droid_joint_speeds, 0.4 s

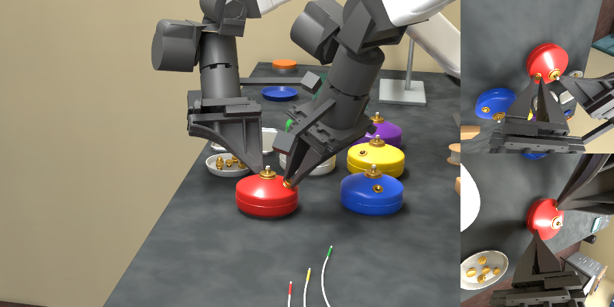R joints 28 52 56 63 53 16, 422 17 43, -17 58 -79, -19 77 61, 0. L joints 42 8 116 32 87 -84, 372 69 52, 27 -30 -91, 75 -52 39, 11. Camera 342 1004 454, 11 -92 -37, -99 -13 1

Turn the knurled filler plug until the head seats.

[0.00, 0.00, 0.00, 0.00, 0.01, 0.00, 1.00, 0.00, 0.09, -0.16, 0.34, 0.00, -0.89, 0.66]
